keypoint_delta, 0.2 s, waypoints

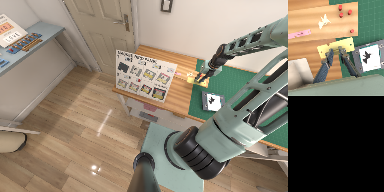R 416 592 450, 3 99 13, 96 0 -28, 23. Base. Head 20 62. Camera 1515, 0 88 47, 100 0 0

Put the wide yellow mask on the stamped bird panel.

R532498445506500496494500500 B500500500
